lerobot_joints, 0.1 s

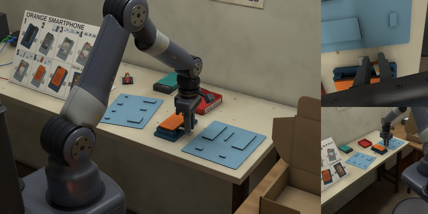R joints -1 43 87 0 50 70, 527 11 44, 0 0 -100, -93 -36 0, 17. Torso joints 516. Camera -560 -1029 963, 59 64 -49, 72 -69 -4
{"j1.pos": -1.3, "j2.pos": 43.2, "j3.pos": 86.7, "j4.pos": 0.0, "j5.pos": 49.9, "j6.pos": 70.0, "grip.pos": 15, "t1.pos": 516.1}

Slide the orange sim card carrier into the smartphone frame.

{"j1.pos": -1.3, "j2.pos": 43.7, "j3.pos": 86.8, "j4.pos": 0.1, "j5.pos": 49.4, "j6.pos": 69.7, "grip.pos": 11, "t1.pos": 516.2}
